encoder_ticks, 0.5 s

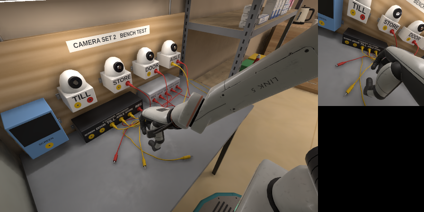R joints -23 -1 139 97 -21 -51, 543 159 866, 15 16 -98, 96 -28 11, 19, tips 24 38 155, 24 95 156, 9 62 106, -14 57 94, -30 55 84. Torso joints 438. Base. Camera 240 401 1344, 55 -55 -63, -71 -71 0
1781,2042,3627,3154,1807,1471,19,24,38,155,24,95,156,9,62,106,-14,57,94,-30,55,84,438,0,0,2048

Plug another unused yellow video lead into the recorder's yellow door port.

1971,1960,3686,2868,2140,1264,19,24,38,156,24,96,156,9,62,106,-14,57,93,-30,56,84,438,0,0,2048
